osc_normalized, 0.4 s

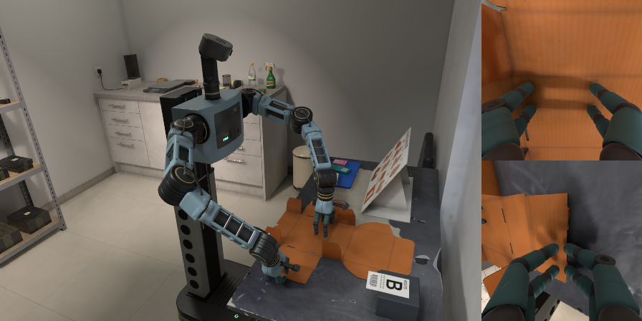R 452 -296 19, 0 51 -86, 1 -86 -51, 5, tips 19 -11 131, 19 10 131, -19 11 131, -19 -11 132. L 509 24 17, 0 0 -100, 0 -100 0, 78, tips 18 47 131, 19 -48 131, -19 -47 131, -19 47 131. Base. Camera 829 -1134 856, -47 78 -41, 87 48 -7

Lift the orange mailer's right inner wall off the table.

[0.000, 0.005, 0.000, 0.000, 0.000, 0.000, 0.89, 0.000, 0.000, 0.000, 0.000, 0.000, 0.000, 0.000, 0.000, 0.000, 0.000, 0.000, 0.000, 0.000, 0.000, 0.000, 0.000, 0.000, 0.000, -0.43, -0.001, 0.009, -0.001, 0.000, 0.000, 0.000, 0.000, 0.000, 0.000, 0.000, 0.000, 0.000, 0.000, 0.000, 0.000]
